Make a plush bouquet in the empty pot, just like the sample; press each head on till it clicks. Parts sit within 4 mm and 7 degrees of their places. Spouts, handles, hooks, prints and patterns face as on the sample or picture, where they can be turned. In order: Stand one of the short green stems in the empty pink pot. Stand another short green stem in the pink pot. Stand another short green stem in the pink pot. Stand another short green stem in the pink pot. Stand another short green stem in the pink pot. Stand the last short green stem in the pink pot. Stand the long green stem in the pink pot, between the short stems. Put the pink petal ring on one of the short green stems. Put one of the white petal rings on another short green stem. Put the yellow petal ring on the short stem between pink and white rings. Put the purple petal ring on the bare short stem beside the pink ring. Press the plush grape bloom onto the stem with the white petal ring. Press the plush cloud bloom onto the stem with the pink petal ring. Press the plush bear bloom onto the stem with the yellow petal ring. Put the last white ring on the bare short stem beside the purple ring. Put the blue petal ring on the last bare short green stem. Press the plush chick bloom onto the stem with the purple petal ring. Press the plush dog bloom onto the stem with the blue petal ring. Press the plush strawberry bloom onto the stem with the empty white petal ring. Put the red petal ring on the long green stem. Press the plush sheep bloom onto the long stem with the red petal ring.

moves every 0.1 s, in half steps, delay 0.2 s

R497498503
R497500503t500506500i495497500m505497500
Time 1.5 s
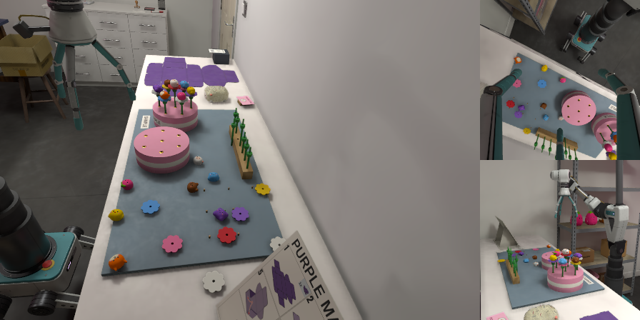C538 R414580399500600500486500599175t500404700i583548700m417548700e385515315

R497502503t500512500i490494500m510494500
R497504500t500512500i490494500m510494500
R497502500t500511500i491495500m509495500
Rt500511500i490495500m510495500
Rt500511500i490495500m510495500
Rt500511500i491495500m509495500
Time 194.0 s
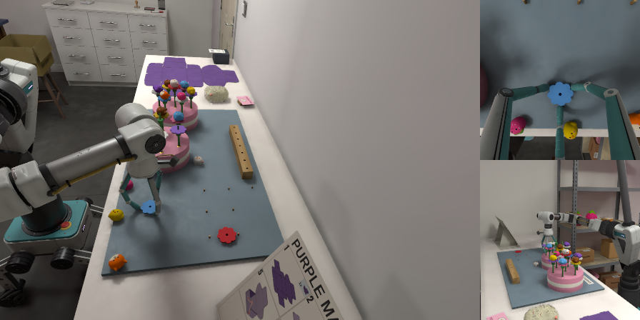C538 R443656388500600500468500405051t500469700i528517699m472516699e379594326

Rt500501500
Rt500502500
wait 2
R499492502t500501500
R499480502
R497458503i499499499
R497432507m500501500
R492408516500502500500
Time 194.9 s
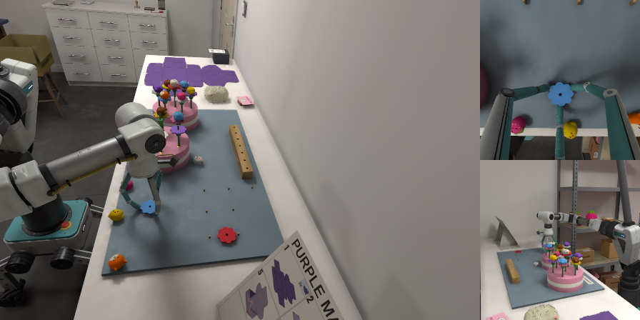C538 R443654388500600500468500405050t500469700i528516700m473515699e380594327

R488390531500504500500i499499500m500500501
R481386552500508500500m500499500e529456528
R474394574498508499500e537450537
R468408593498510499500e543450545
R463424606499510502500e548454552
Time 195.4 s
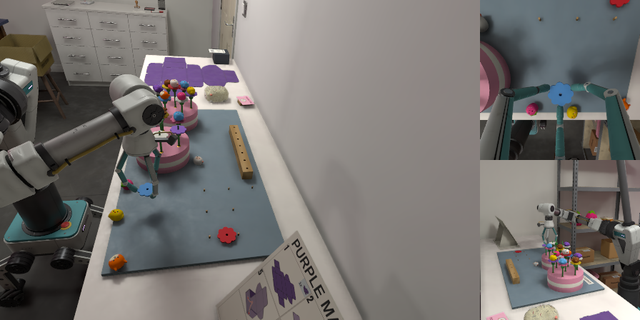C538 R441635393500600501465501406050t500469700i528516699m472516700e384586331

R461434615500510500500e548456555
R457438617500510500500e548454562
R455440618500508500500e544450564
R457442617500508500500e536436570
R459450617502506501500e529434570
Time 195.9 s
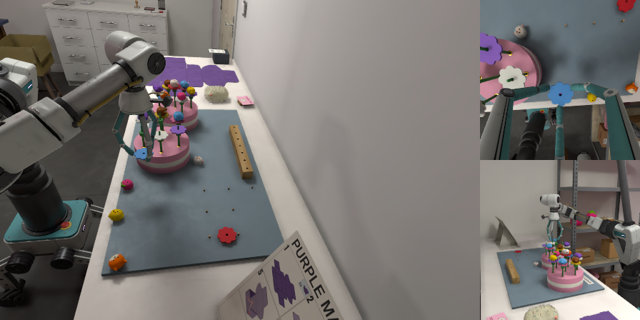C538 R434620415501600500459500409050t500469700i528516699m472515699e395576344

R460460612500506500500
R466480596
R474506569
R484520541
R490518518502500501500
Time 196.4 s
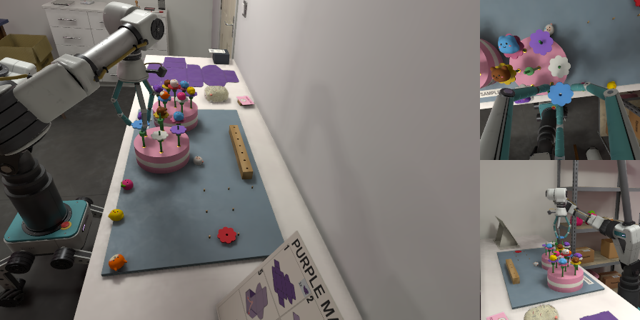C538 R427612438500600499455499411050t500469700i528516699m472515699e401564358

hold
hold
hold
hold
hold
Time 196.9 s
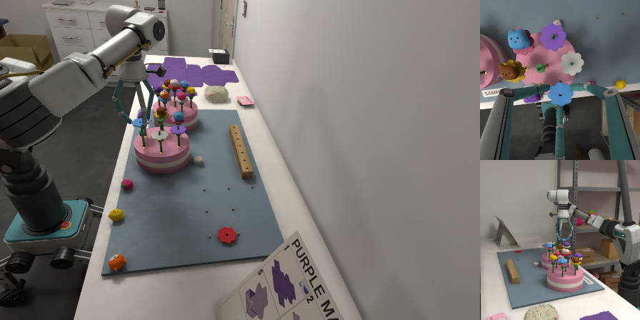C538 R425615441500600500455500411050t500469700i528516699m472515699e402565359

hold
R499500502500498500500
R499504502500496500500
R499510502
R496516502
R496526502
R496532502
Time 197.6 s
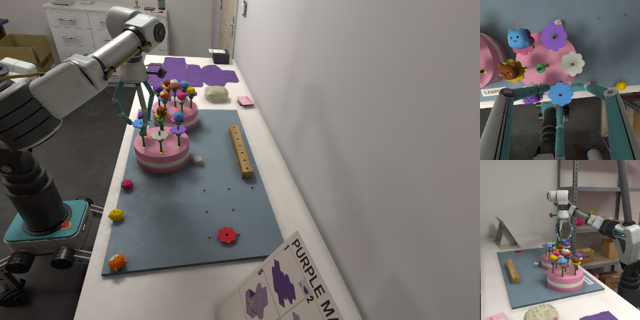C538 R425617441500600500456500410050t500469700i528516699m472515699e402566359

R497530500
R499520502
R497510503
hold
hold
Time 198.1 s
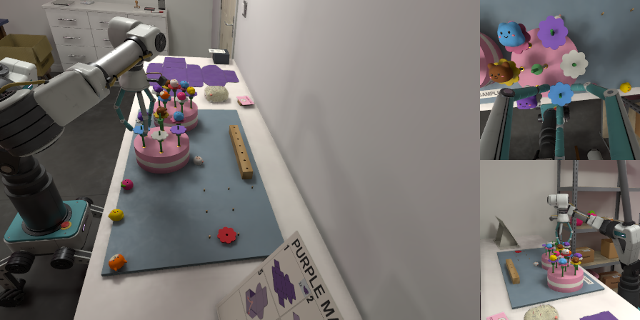C538 R425623441500600500456500410050t500469700i528516699m472515699e403569358

hold
Ri499500500
Rt500501500
Rt500499500i501500500
Rt500498500i502500500m499501500
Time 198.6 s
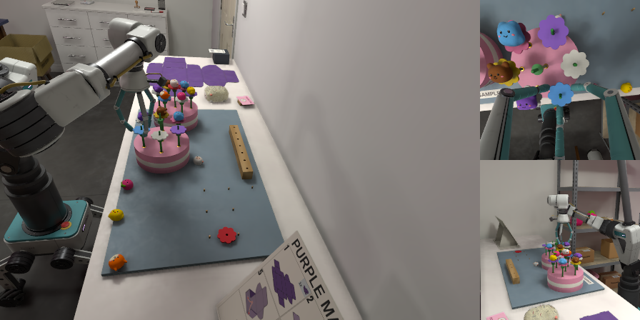C538 R425623442500600500456500410051t500469700i528517699m472515699e403569358

Rt500497500i502501500m498501500
Rt500496500i503502500m497502500
Rt500495500i503502500m496502500
Rm497502500
hold
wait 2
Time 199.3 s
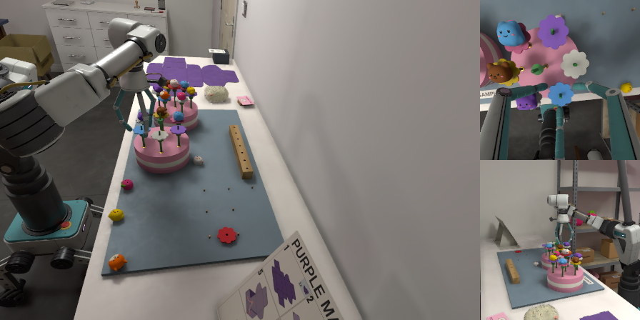C538 R425623442500600500456500410061t500463700i532519699m468518699e403569358

hold
R497492500
R497472500
R497448495
R497440466501494498500e478488477
R494450431500488500500e462500446
R492490398500482500500
R491530384500478500500
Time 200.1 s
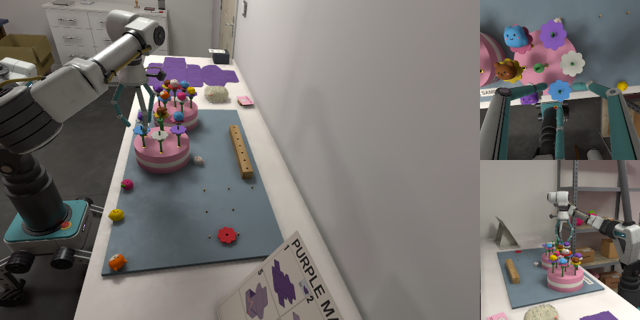C538 R425615437500600500459500409061t500463700i532519699m468518699e400567355

R493560381500474500500
R493570381498472499500
R492572383498470499500
R491574384498470499500
R491574384500470500500
